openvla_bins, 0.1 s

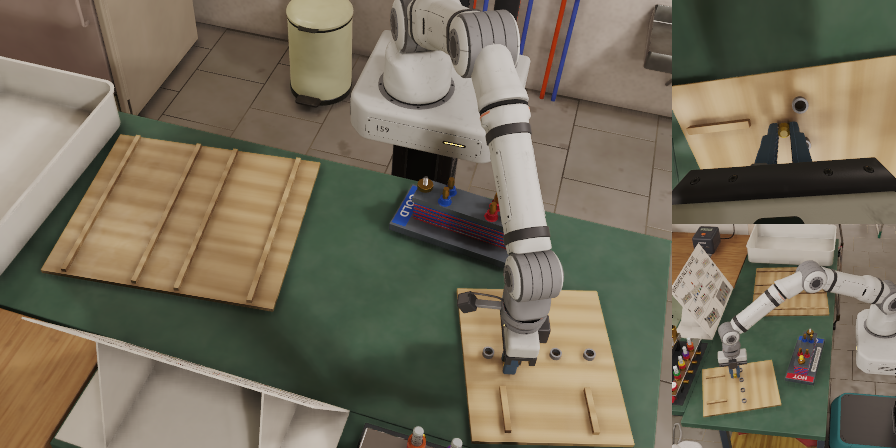R 285 226 1331, 0 68 73, 7 -73 68, 14. Base. Camera 1156, 0 -68 -74

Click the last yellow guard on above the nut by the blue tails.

128 127 126 128 128 128 0 128 128 128
